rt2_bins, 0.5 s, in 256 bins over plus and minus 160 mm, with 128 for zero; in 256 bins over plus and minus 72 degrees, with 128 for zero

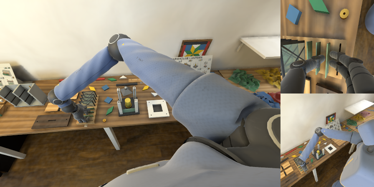R 726 176 55, 28 -10 -96, -90 31 -29, 12, tips 0 -18 176, 15 17 178, -15 17 178. Base. Camera 129 -33 893, 58 -26 -77, -40 -91 0

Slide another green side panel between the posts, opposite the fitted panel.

0 128 128 128 128 128 128 255 128 135 128 128 123 128 128 123 129 128 128 128
